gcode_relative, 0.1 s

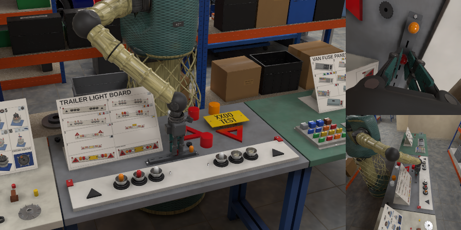R 754 -226 45, 0 0 -100, 100 -2 0, 16. Base. Camera 2150 -791 1058, -81 32 -49, 36 93 1

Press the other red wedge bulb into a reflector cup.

G91 G1 X1.0 Y1.2 Z9.2 A0.0 B0.0 C0.0 S7.9
